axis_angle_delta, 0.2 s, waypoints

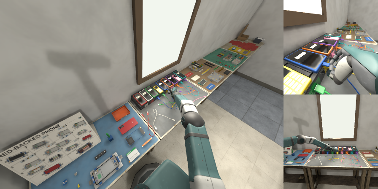R 643 601 59, -1 67 -74, 100 4 2, 0, tips 14 41 103, 19 56 108, 7 45 63. Base. Head 52 50. Camera -12 233 825, 40 51 -77, 79 -62 0

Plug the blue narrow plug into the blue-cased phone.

position: 0.0 0.2 0.0; rotation: 0.52 0.50 0.69 0.4; gripper: 0.0; thumb: 0.3 -0.2 0.3; index: 0.0 -0.1 -0.1; middle: 0.0 0.0 0.4
base: 0.0 0.0 0.0
head: -0.2 0.0
